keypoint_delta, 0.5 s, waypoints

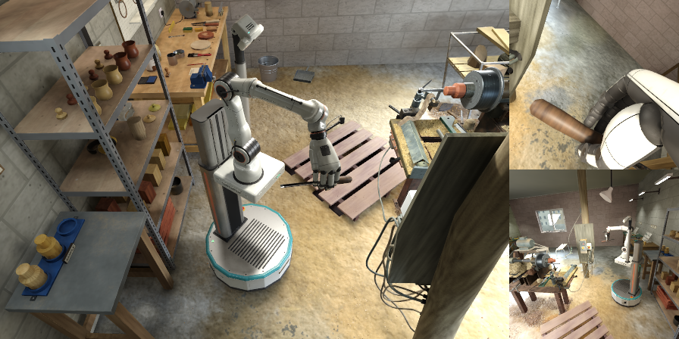R 249 979 856, 2 100 0, 24 0 -97, 26, tips 22 38 177, 30 86 178, 6 85 178, -18 80 173, -39 83 155. Base. Camera 1387, -4 72 69, 100 5 0

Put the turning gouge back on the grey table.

R500500500503500484497499513t500528492i500489496m500489496r501495498 B455490437
